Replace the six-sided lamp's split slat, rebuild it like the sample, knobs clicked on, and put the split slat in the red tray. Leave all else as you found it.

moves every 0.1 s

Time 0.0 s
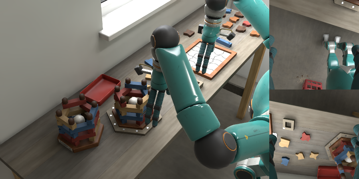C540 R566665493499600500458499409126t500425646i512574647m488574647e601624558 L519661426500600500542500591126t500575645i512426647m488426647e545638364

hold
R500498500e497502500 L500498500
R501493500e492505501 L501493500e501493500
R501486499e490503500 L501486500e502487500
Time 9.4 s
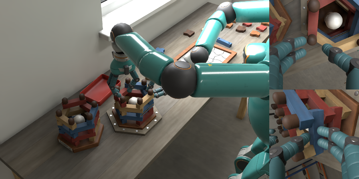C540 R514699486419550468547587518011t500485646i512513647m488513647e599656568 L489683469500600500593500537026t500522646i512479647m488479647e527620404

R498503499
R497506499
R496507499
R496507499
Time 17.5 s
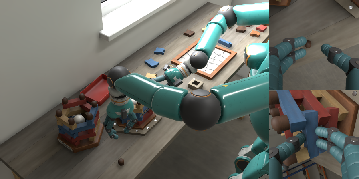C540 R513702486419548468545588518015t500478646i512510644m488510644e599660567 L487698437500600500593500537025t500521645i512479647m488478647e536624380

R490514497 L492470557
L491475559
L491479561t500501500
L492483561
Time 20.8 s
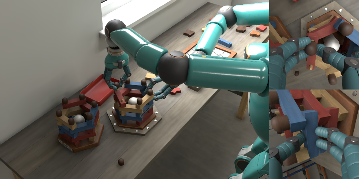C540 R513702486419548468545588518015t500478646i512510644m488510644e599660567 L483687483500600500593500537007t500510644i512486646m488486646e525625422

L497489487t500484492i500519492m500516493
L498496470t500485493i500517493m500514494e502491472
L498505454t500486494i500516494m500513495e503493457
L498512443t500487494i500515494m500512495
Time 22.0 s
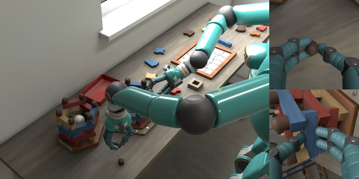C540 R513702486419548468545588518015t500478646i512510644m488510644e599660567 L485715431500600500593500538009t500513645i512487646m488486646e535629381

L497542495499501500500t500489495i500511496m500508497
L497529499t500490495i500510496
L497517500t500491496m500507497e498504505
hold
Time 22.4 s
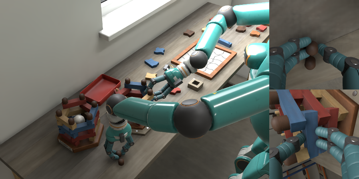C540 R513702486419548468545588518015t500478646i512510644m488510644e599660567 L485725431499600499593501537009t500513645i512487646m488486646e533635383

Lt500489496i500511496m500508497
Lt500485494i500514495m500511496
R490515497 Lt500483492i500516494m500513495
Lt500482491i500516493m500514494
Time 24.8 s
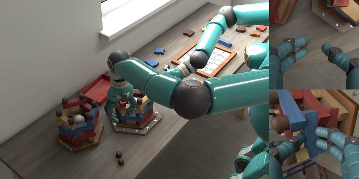C540 R513702486418548468545588518015t500478646i512510644m488510644e599660567 L488693450500600500593500537026t500522645i512479647m488479646e532623388

L503479553
L503482555
L504488557
L503490558
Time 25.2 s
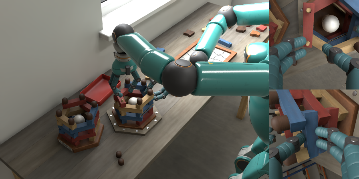C540 R513702486418548468545588518015t500478646i512510644m488510644e600660567 L491684474500600500593500537026t500522646i512479647m488479646e527621406

L503492556
L503495553
L502501540
L500506525
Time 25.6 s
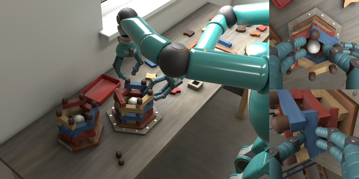C540 R513702486419548468545588518015t500478646i512510644m488510644e599660567 L493682495500600499593500536026t500522646i512479647m488479646e526622426

L497507510
L496505502
hold
hold
L496516499
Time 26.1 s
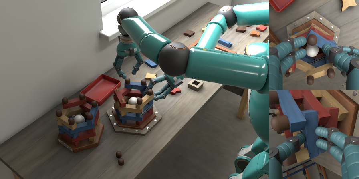C540 R513702486418548468545588518015t500478646i512510644m488510644e600660567 L493683496500600500593500536026t500522646i512479647m488479646e526623429

L496528499t500498500i500502500m500502500
L496526499t500494498i500504499m500504499
L496516499t500497500i500503500m500502500
Lt500496500i500505500m500504500
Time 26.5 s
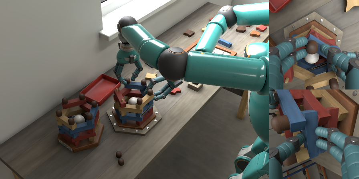C540 R513702486419548468545588518015t500478646i512510644m488510644e600660567 L493692496500600500593500537020t500518645i512481646m488481646e526627429

L497504499t500497501
Lt500497500i500505500m500504500
Lt500496500i500501500m500499500
Lt500496500i500499500m500499500
Lt500496500
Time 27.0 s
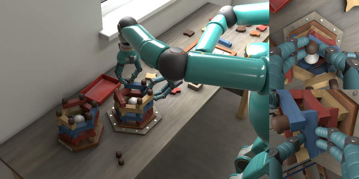C540 R513702486418548468545588518015t500478646i512510644m488510644e600660567 L493691496500600500593500537014t500514645i512483647m488482647e526627429

Lt500498499i500503499m500502499
L496505499500499500500t500484492i500516494m500514495
Lt500471482i500527488m500525489
L496503499t500465475i500532483m500530485
L496500499t500466476
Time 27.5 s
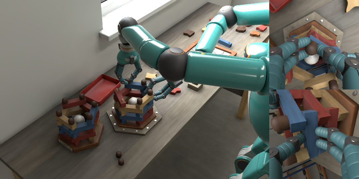C540 R513702486418548468545588518015t500478646i512510644m488510644e600660567 L493692496500600500593500537008t500511644i512486646m488486645e526627429

L496496499i500531483
L496490499
L497486498t500469480i500530484m500526487
L498487493t500475485i500526487m500523489
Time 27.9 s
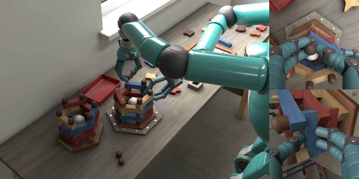C540 R513702486418548468545588518015t500478646i512510644m488510644e599660567 L493687496499600500593501537007t500509642i512486646m488486645e526625429

R490514498 L498487485
L500489467e499487466
L503494449e501487449
L505499439
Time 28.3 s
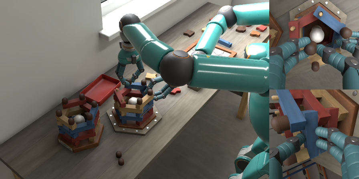C540 R513702486419548468545588518015t500478646i512510644m488510644e599660567 L496682480499600500593501537007t500510643i512486646m488486645e526620414

L505503437
L505509437
L505513437
L505521439
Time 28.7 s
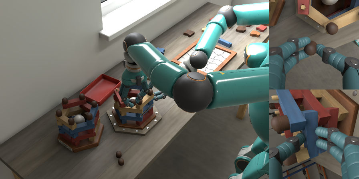C540 R513702486419548468545588518015t500478646i512510644m488510644e599660567 L500685453499600500593501537007t500510643i512486646m488486645e532618389

L504529443
L503539450
L502548459
L500557471499501499500e505512489
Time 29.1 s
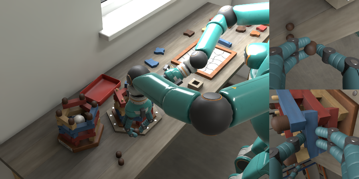C540 R513702486419548468545588518015t500478646i512510644m488510644e599660567 L502702433500600500593500537007t500510643i512486646m488486645e541620374

L499560481t500475486e498516499
L498555491e495519504
L497545496e494518506
L497529499
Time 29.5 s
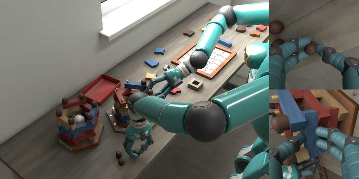C540 R513702486419548468545588518015t500478646i512510644m488510644e599660567 L503723429500600500593500537007t500510643i512486646m488486645e539628375

L498517499t500476486
hold
L497504500t500476487i500524488m500522490
hold
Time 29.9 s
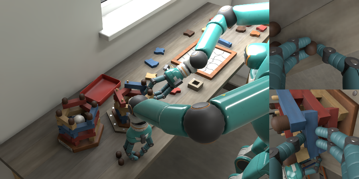C540 R513702486419548468545588518015t500478646i512510644m488510644e599660567 L503725429500600500593501537007t500510643i512486646m488486645e538630375

hold
hold
L497503500t500481491i500518492m500516493
Lt500493497i500506498m500506498
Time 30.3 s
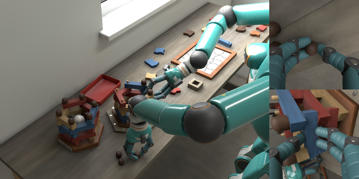C540 R513702486419548468545588518015t500478646i512510644m488510644e599660567 L503725429500600500593501537008t500511644i512487646m488486645e538630375

Lt500501500i500499500m500499500
Lt500502500i500498500m500498500
L497503499t500502500i500497500m500497500
Lt500503500i500496500m500496500
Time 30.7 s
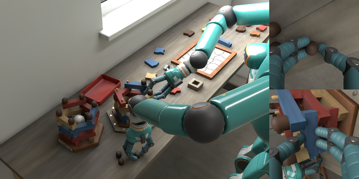C540 R513702486419548468545588518015t500478646i512510644m488510644e599660567 L503725430500600500593500537013t500514644i512484646m488483646e538630375

Lt500508501i500494501m500494501
Lt500510501i500493501m500493501
Lt500510502i500493501m500493501
Lt500508502i500494501
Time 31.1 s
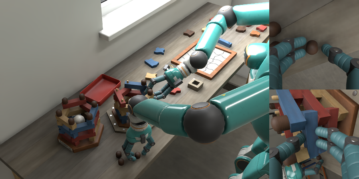C540 R513702486419548468545588518015t500478646i512510644m488510644e599660567 L503725429500600500593500537027t500522645i512478646m488477646e538629375

L497501500t500507502m500496501
L498489500t500500501i500501500m500501500
L498474501t500490497i500508498m500509498
L497459507t500480493i500515496m500515496
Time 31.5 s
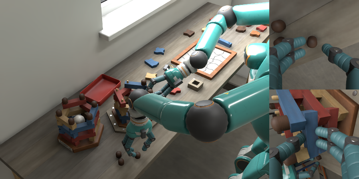C540 R513702486419548468545588518015t500478646i512510644m488510644e599660567 L503717430500600500593500537022t500519644i512480646m488480646e539627374

L498452516t500501500i500501500m500501500
L498453527
L499457536i500493502
L499462543e487490525
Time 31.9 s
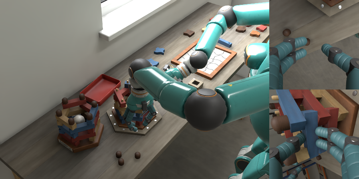C540 R513702486419548468545588518015t500478646i512510644m488510644e599660567 L504696443500600500593501537026t500522645i512480646m488479646e538621377

L499466546e485490531
L499471546501499500500
L499477543
L499488532500500499500
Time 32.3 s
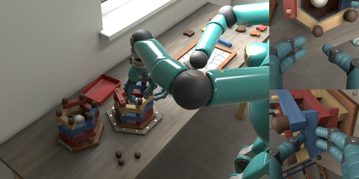C540 R513702486419548468545588518015t500478646i512510644m488510644e599660567 L505683462499600500593501537027t500523645i512479646m488479646e532617390

L498500520
L497504509
hold
hold
hold
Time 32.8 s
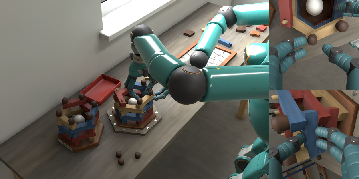C540 R513702486419548468545588518015t500478646i512510644m488510644e599660567 L505683466500600500593500537027t500523645i512479646m488479646e530618395

L496516499
L496528499t500497500i500502500m500502500
L496526499t500493498i500505499m500505499
L496516499t500497500i500502500m500502500
